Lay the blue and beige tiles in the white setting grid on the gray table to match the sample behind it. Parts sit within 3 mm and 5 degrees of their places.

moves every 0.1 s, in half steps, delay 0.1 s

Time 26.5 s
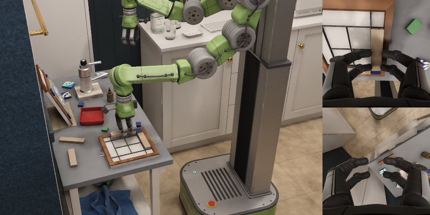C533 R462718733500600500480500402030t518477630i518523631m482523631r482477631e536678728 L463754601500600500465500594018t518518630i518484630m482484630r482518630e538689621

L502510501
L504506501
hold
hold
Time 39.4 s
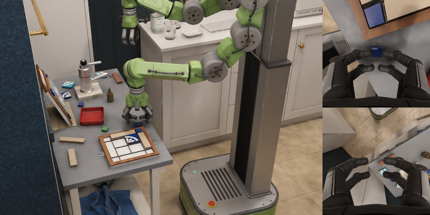C533 R462718734500600500480500402030t518477630i518523631m482523631r482477631e536678728 L473760626500600500400500498018t518518630i518484630m482489629r482511628e551698631

L501474498t500493497i500510496m500504498r500496498
L497460482500498500500t500492496i500512495m500504498r500495498
L490452462500496500500
L478454431500492500500t500494497i500509496m500500501r500500501
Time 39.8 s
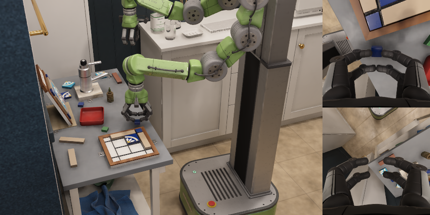C533 R462718734500600500480500402030t518477630i518523631m482523631r482477631e536678728 L473754624500600500400500497018t518517631i518484631m482493627r482507627e550697630

L468466401500488500500t500495498i500508497m500498502r500503502
L464478387500484500500t500496498i500506497m500497502r500504502
L463488385500482500500i500505498m500497502
L463494385500480500500t500497498m500497501r500503501
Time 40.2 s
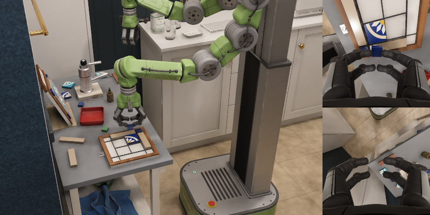C533 R462718733500600500480500402030t518477630i518523631m482523631r482477631e536678728 L466748603500600501401500487018t518517632i518484632m482491629r482509628e542692623

L465498386498480499500i500504498r500502501
L464504387498480501500m500498500r500502501
L465508392498480501500m500498501
L473514413498482501500t500498499
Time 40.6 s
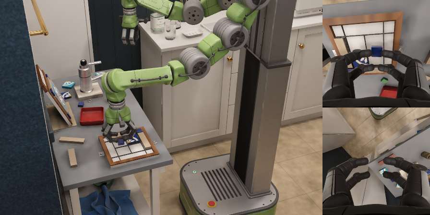C533 R462718733500600500480500402030t518477630i518523631m482523631r482477631e536678728 L458749579501600501404501473018t518517631i518484632m482489629r482512629e530684611

L482514441499488502500r500501501
L492510471499494502500
hold
Li500503499
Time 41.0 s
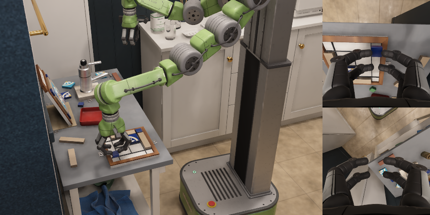C533 R462718733500600500480500402030t518477630i518523631m482523631r482477631e536678728 L454751567501600501406501465018t518518631i518484631m482487630r482513630e522674602

hold
L501498502
hold
L501506502
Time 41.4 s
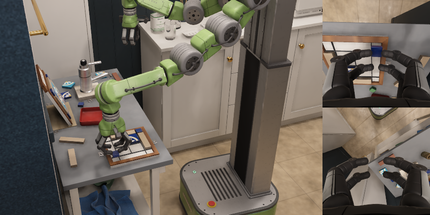C533 R462718733500600500480500402030t518477630i518523631m482523631r482477631e536678728 L454751567500600500406500465018t518517631i518484632m482487630r482513630e522675602

L501518504r500501500
L501524504
L501520502
L503512503
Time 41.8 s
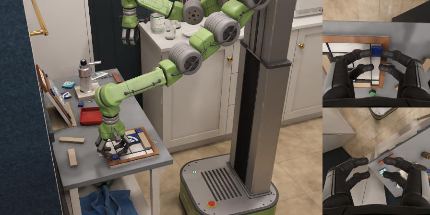C533 R462718733500600500480500402030t518477630i518523631m482523631r482477631e536678728 L454755568500600501406501466018t518517631i518484632m482487630r482513630e521674602

L503506503i500504498r500499500
L504504501
L502502501t500498499i500505497m500501499r500499499
Lt500497499i500506497r500499499
